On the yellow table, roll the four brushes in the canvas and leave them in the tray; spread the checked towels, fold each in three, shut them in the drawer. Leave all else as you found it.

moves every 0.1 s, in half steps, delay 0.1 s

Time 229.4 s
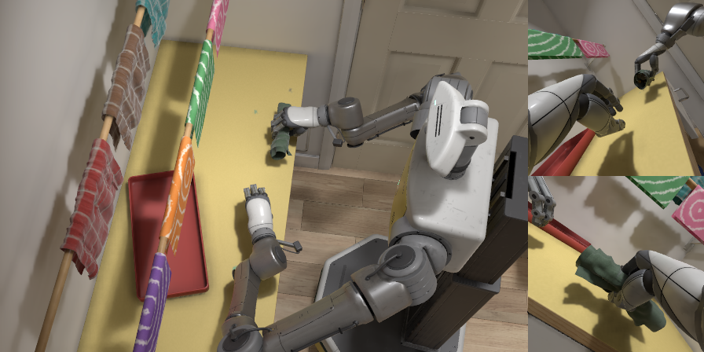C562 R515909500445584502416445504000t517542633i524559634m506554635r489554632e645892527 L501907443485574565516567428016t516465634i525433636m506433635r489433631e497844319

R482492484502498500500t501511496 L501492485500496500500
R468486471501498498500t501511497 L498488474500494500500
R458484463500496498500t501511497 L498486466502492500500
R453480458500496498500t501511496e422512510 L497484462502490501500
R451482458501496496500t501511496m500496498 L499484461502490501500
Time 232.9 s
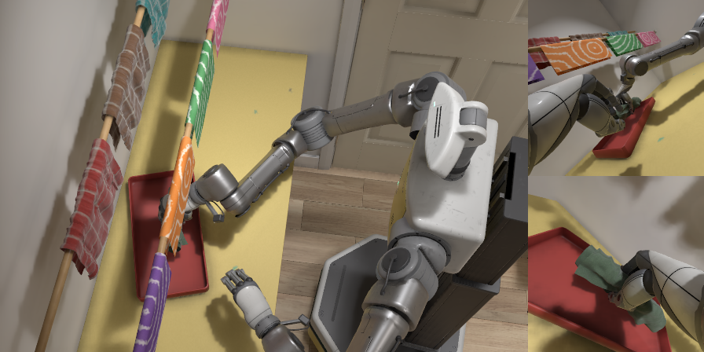C562 R441908424486599498402486485000t517542633i524559634m507554635r489554632e540879487 L488890376456567559541574446016t516465634i525433636m506433635r489433631e531815274

R492506494t501511496 L499496488500498500500
Rt501511496 L501496498
R502498501500500500500t501511496
Rt501511496
Rt501511496
Rt501511496
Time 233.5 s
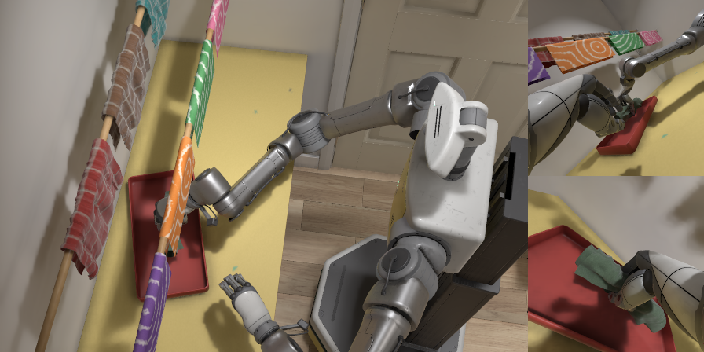C562 R439909423489599499402489485000t517542633i524559634m507554635r489554632e537877483 L487890373455567559541574447016t516465634i525433636m506433635r489433631e533813273

Rt501511496
Rt501511496
R503496503t501511496
Rt501511496 L503498503
R503498503t501511496
Rt501511496
Rt501511496
Rt501511496
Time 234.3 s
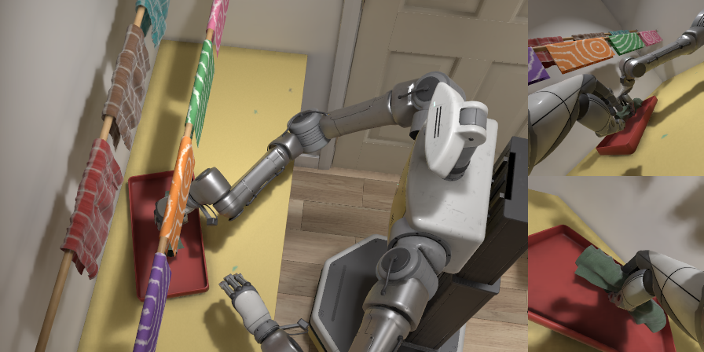C562 R439909423489599499402489485000t517542633i524559634m507554635r489554632e538877483 L487890374455567559541574447016t516465634i525433636m506433635r489433631e533813273

R500498502t501511496
R500502502t501511496
R498506500t501511496
R498512500500500498500t501511496
R496516501501500496500t501511496
R496518499t501511496
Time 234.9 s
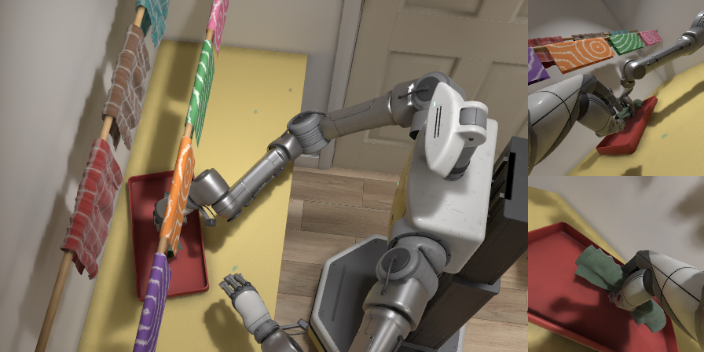C562 R439912423491600499402490485000t517542633i524559634m507554635r489554632e537877482 L487890374455567559541574447016t516465634i525433636m506433635r489433631e533813273

R496514499500500498500t501511496
R498510500t501511496
R499506502t501511496
R500502502500500500500t501511496
Rt501511496
